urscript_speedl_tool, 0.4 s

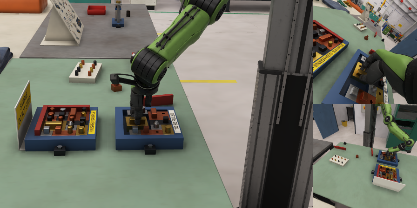R -33 506 1088, -2 100 5, -8 -6 100, 10, tips 16 32 124, 26 57 126, 7 58 125, -10 43 55. Base. Camera 558, 1 39 92, 100 -4 0

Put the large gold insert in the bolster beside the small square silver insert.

speedl(in_tool([-0.009, -0.045, -0.003, 0.06, -0.02, 0.00]), a=5)
rq_move(255)
set_thumb([0.000, 0.000, 0.000])
set_index([0.000, 0.000, 0.000])
set_middle([0.000, 0.000, 0.000])
set_ring([0.000, 0.000, 0.000])
set_base([0.000, 0.000, 0.000])
